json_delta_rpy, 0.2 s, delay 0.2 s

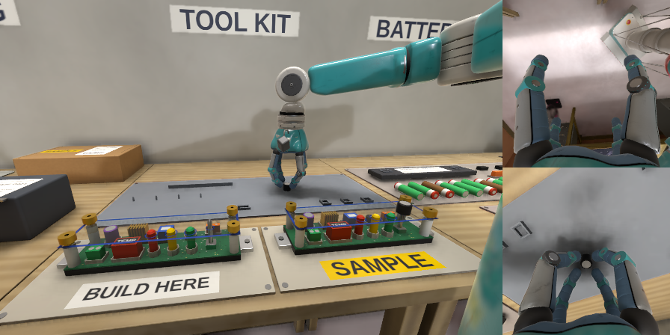R 410 -468 878, 1 0 -100, 95 -32 1, 27, tips 0 -20 123, 20 0 123, 0 21 123, -20 0 123. L 311 398 1147, 0 0 -100, 0 -100 0, 126, tips 0 73 123, 73 0 123, 0 -73 123, -73 0 123. Base. Head -46 17. Camera 142 -67 1057, 67 -69 -29, -72 -70 0

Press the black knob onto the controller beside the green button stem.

{"right": {"position": {"x": -0.3, "y": 0.1, "z": -0.4}, "grip": 0.00, "thumb": {"thumb_x": 0.0, "thumb_y": 10.1, "thumb_z": -6.5}, "index": {"index_x": -14.9, "index_y": 0.0, "index_z": -9.5}, "middle": {"middle_x": 0.0, "middle_y": -15.1, "middle_z": -9.3}, "ring": {"ring_x": 15.2, "ring_y": 0.0, "ring_z": -9.4}}}
